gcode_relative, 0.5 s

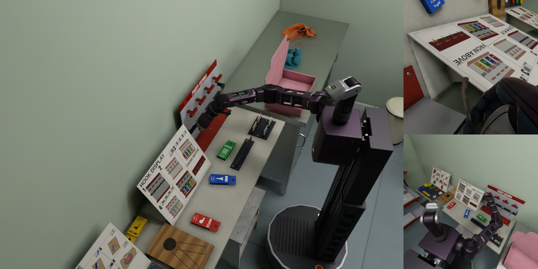R 698 -128 205, 60 -34 -72, 24 94 -25, 0, tips 15 32 90, 16 46 92, 5 37 55, -9 35 49, -18 34 45. Base. Camera 328 1053 1527, 20 -63 -75, -97 -22 -6

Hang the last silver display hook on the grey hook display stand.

G91 G1 X8.1 Y-1.9 Z0.8 A1.1 B-0.4 C1.0 S0.4
M100 (thumb) -0.6 -1.6 0.6
